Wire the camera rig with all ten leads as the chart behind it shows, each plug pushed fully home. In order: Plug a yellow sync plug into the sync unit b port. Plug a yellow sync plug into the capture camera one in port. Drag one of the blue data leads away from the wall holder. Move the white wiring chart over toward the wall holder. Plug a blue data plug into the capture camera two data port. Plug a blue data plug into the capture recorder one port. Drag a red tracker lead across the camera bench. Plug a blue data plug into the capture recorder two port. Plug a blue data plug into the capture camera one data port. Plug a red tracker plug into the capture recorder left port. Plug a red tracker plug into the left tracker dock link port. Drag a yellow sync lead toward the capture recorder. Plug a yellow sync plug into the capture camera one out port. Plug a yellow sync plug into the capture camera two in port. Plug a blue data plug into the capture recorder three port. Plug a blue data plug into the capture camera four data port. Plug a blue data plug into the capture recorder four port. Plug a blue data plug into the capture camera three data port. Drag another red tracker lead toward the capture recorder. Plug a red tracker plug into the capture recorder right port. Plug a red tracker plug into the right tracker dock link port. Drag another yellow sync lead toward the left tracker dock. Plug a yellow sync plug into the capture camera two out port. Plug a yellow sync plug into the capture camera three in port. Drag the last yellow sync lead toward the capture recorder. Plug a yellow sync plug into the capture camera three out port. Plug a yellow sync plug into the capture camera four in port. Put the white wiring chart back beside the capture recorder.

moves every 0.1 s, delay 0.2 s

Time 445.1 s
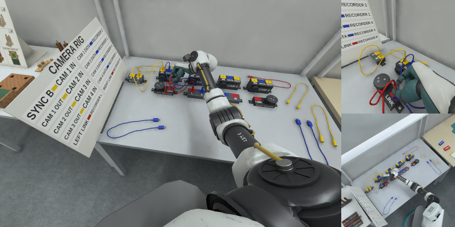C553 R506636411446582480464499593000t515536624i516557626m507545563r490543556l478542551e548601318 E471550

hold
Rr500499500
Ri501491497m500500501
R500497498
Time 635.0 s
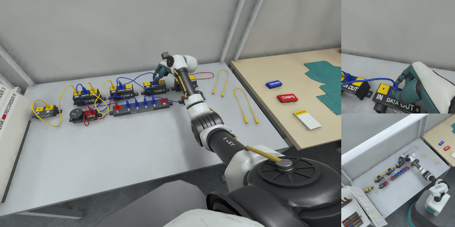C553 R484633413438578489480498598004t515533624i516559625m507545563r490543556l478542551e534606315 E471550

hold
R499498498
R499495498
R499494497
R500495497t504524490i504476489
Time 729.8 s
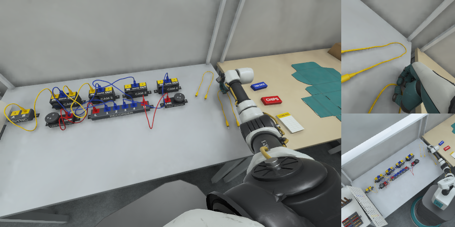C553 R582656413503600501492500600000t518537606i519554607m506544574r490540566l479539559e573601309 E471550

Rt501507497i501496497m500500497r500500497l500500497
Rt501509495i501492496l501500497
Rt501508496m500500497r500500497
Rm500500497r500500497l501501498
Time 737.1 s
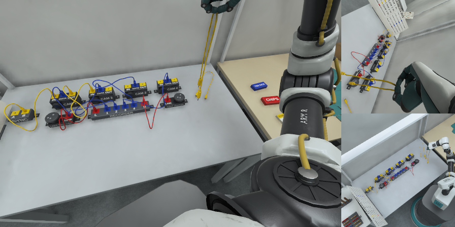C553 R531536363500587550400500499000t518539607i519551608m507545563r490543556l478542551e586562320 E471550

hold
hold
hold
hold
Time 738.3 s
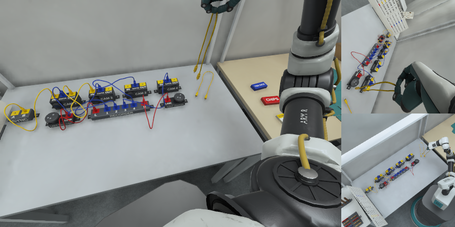C553 R531536363500587550400500499000t518539607i519551608m507545563r490543556l478542551e586562320 E471550

hold
hold
hold
hold
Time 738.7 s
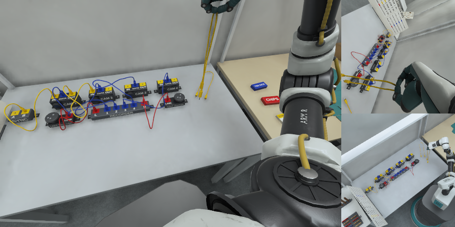C553 R531536363500587550400500499000t518539607i519551608m507545563r490543556l478542551e586562320 E471550

hold
hold
hold
hold
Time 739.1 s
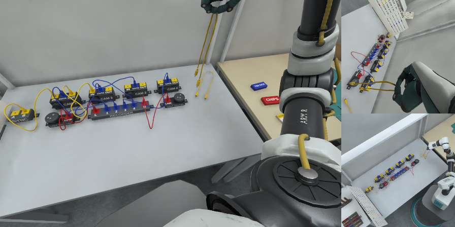C553 R531536363500587550400500499000t518539607i519551608m507545563r490543556l478542551e586562320 E471550

hold
hold
hold
hold
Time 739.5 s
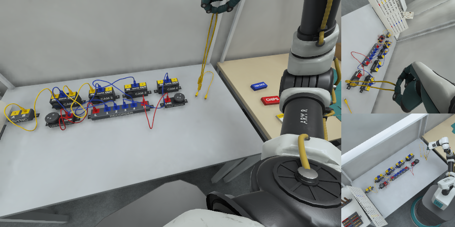C553 R531536363500587550400500499000t518539607i519551608m507545563r490543556l478542551e586562320 E471550

hold
B500501503
B499503512
B497506524
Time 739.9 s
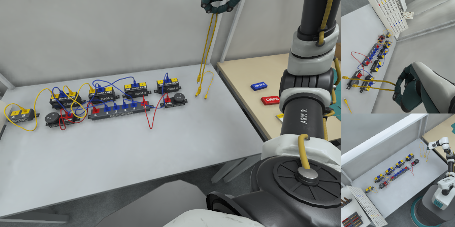C553 R531536363500587550400500499000t518539607i519551608m507545563r490543556l478542551e585562320 E471550

B495508536
B494511546
B493513556
B492515566
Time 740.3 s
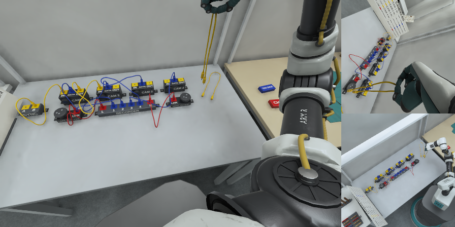C553 R530536362499587550400500499000t518539607i519551608m507545563r490543556l478542551e583562321 E471550

B491516572
B490518578
B489519581
B489519583
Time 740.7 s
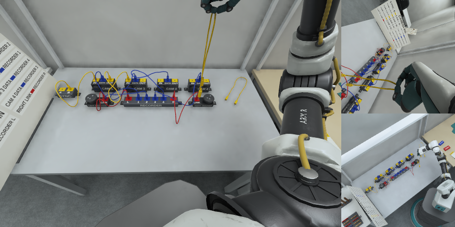C553 R530536363500587550400500499000t518539607i519551608m507545563r490543556l478542551e582562322 E471550

B489519582
B490518580
B490517576
B491515569
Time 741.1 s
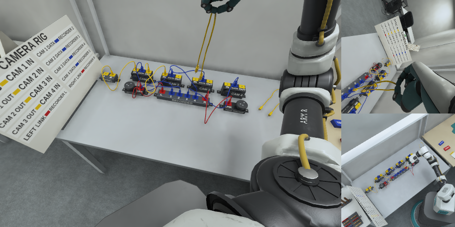C553 R531536363500587550400500499000t518539607i519551608m507545563r490543556l478542551e582562322 E471550

B492514562
B494512552
B495510542
B496508531
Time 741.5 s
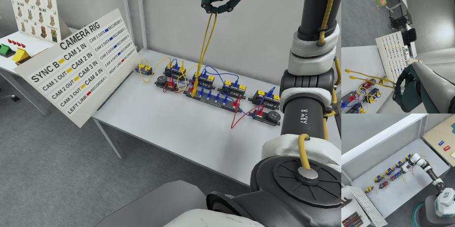C553 R531536363500587550400500499000t518539607i519551608m507545563r490543556l478542551e584562321 E471550

B498505519
hold
hold
hold
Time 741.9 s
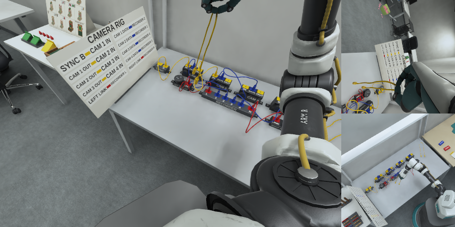C553 R531536363500587550400500499000t518539607i519551608m507545563r490543556l478542551e586562320 E471550

hold
hold
hold
hold
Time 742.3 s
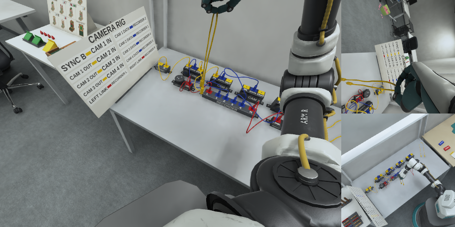C553 R531537363500587550400500499000t518539607i519551608m507545563r490543556l478542551e585562320 E471550

hold
R500498499
hold
hold
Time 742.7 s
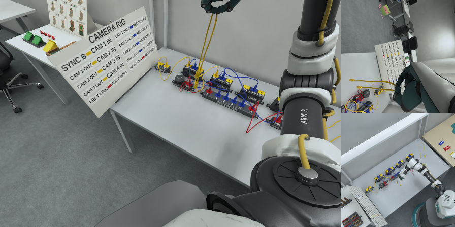C553 R531536363500587550400500499000t518539607i519551608m507545563r490543556l478542551e586562320 E471550

hold
hold
hold
hold
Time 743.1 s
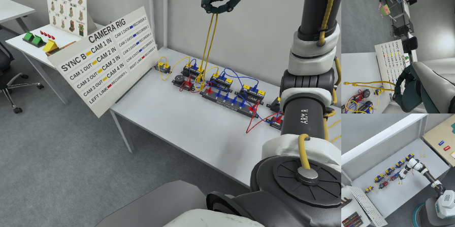C553 R531536363500587550400500499000t518539607i519551608m507545563r490543556l478542551e586562320 E471550

hold
hold
hold
hold
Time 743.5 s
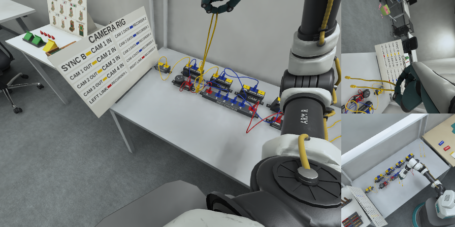C553 R531536363500587550400500499000t518539607i519551608m507545563r490543556l478542551e586562320 E471550

hold
hold
hold
hold
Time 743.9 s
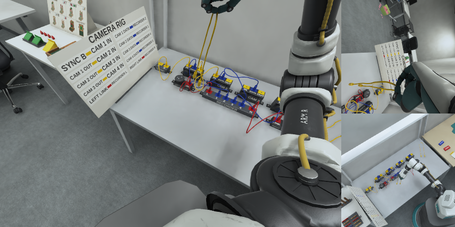C553 R531536363500587550400500499000t518539607i519551608m507545563r490543556l478542551e586562320 E471550

hold
hold
hold
hold
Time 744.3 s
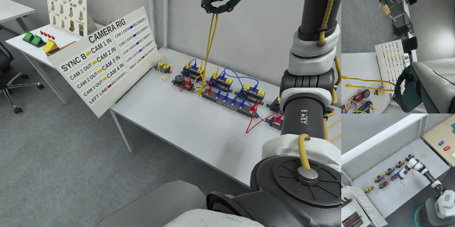C553 R531536363500587550400500499000t518539607i519551608m507545563r490543556l478542551e586562320 E471550

hold
hold
hold
hold
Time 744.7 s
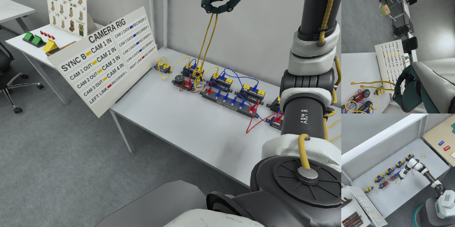C553 R531536363500587550400500499000t518539607i519551608m507545563r490543556l478542551e586562320 E471550

hold
hold
hold
hold
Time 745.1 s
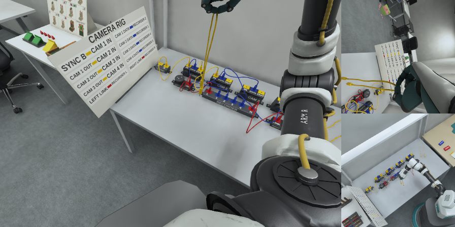C553 R531536363500587550400500499000t518539607i519551608m507545563r490543556l478542551e586562320 E471550

hold
hold
hold
hold
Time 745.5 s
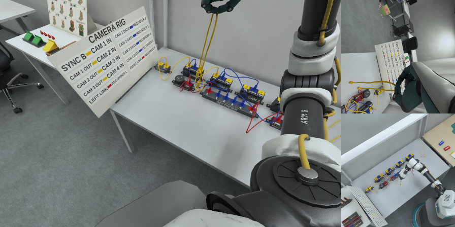C553 R531536363500587550400500499000t518539607i519551608m507545563r490543556l478542551e586562320 E471550

hold
hold
hold
hold
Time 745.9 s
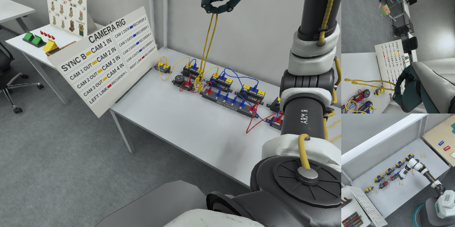C553 R531536363500587550400500499000t518539607i519551608m507545563r490543556l478542551e586562320 E471550

hold
hold
hold
hold
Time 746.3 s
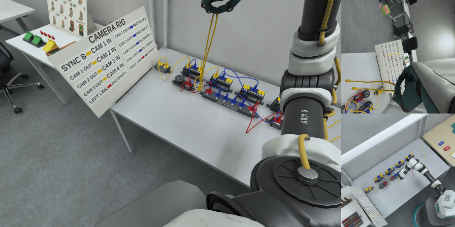C553 R531536363500587550400500499000t518539607i519551608m507545563r490543556l478542551e586562320 E471550

hold
hold
hold
hold
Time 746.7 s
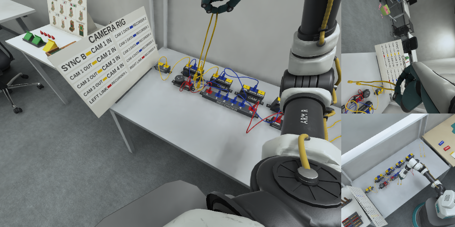C553 R531536363500587550400500499000t518539607i519551608m507545563r490543556l478542551e586562320 E471550

hold
hold
hold
hold
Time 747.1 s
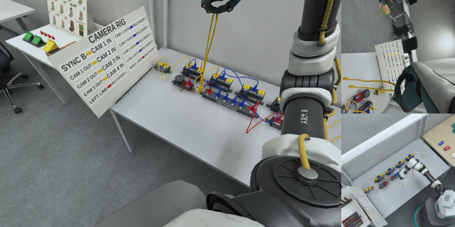C553 R531536363500587550400500499000t518539607i519551608m507545563r490543556l478542551e586562320 E471550

hold
hold
hold
hold
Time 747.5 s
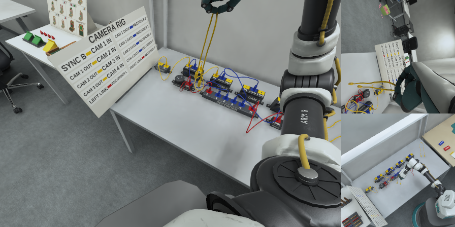C553 R531536363500587550400500499000t518539607i519551608m507545563r490543556l478542551e586562320 E471550

hold
hold
hold
R505502496504505494500
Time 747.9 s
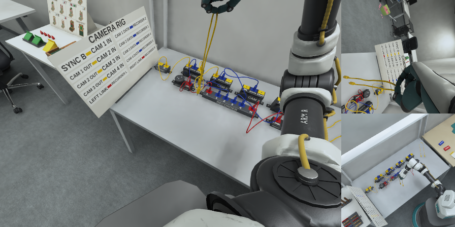C553 R531536363500587550400500499000t518539607i519551608m507545563r490543556l478542551e586562320 E471550

R511507494507510489500
R515511494510515486500
R516513498511517487500
R515515505512519488500
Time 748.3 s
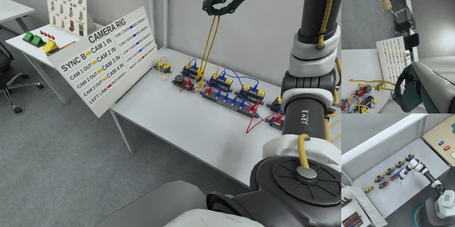C553 R534538362511583554401509508000t518539607i519551608m507545563r490543556l478542551e588563318 E471550

R514516512513520491500
R513516516513520493500
R514515517513518495500
R515514516513517495500e505518490
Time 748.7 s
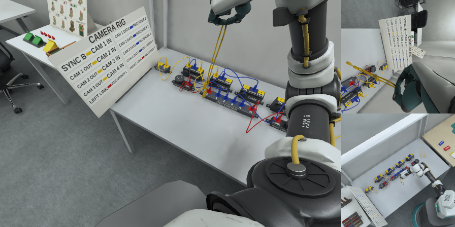C553 R541545365537571560408519534000t518539607i519551608m507545563r490543556l478542551e590568315 E471550

R518513515513517495500e497525492
R517513513512516495500e488532497
R517512510511515494500e494526493
R519512505511516493500e498524490
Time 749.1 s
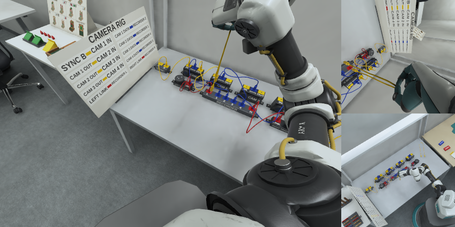C553 R549550371555558560420517557000t518539607i519551608m507545563r490543556l478542551e590576312 E471550

R520514502512516493500e495529488
R519513499511516493500e494530488
R517513496510514493500e493529487
R517513491509514492500
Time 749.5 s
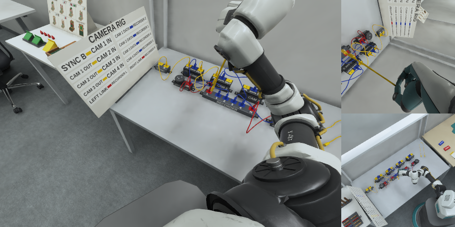C553 R558555373571544555434513574000t518539607i519551608m507545563r490543556l478542551e588587308 E471550

R517515486508514491500
R516518480506515490500
R514520477504514490500
R509528478500512492500
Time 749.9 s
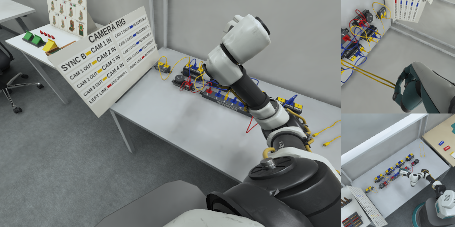C553 R566561369584530545450510586000t518539607i519551608m507545563r490543556l478542551e585598302 E471550

R504532482495509494500
R492536491491503499500i503484488
R480534501489496505500
R469529509489490510500
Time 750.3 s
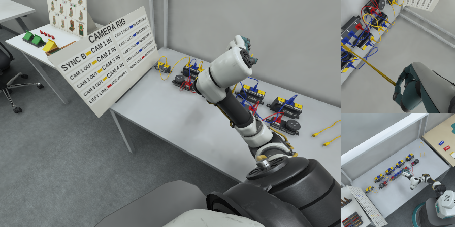C553 R570572361592523532464516592000t518539607i519551608m507545563r490543556l478542551e575612294 E471550

R465523511489488513500
R464522512489487514500
R464523511489487514500
R464526511488487513500
